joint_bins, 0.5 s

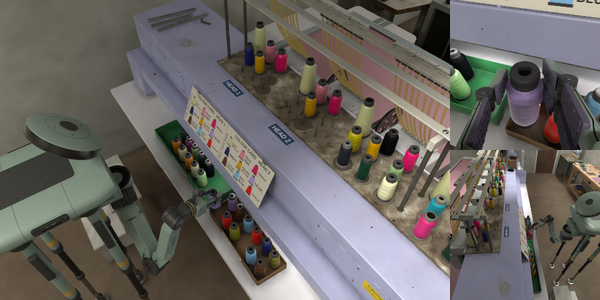R joints 94 27 -33 145 -98 98 -10, 565 -180 199, 87 29 -40, 32 -95 0, 42. Torso joints 610. Base. Camera 185 -1057 1561, 31 59 -75, 85 -53 -7

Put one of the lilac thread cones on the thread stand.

127 134 130 128 131 127 134 43 128 128 128 128
